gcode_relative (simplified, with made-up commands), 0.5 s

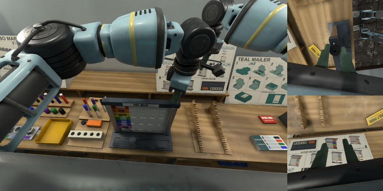R 572 -199 321, 0 0 -100, -15 99 0, 36. L 397 -94 306, 0 -1 -100, -92 38 0, 25. Base. Head 4 48. Camera 110 5 627, 67 5 -74, 7 -100 0

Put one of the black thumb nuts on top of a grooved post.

T2 G91 G1 X2.6 Y1.0 Z0.8 A-0.3 B0.0 C-0.1 S0.1
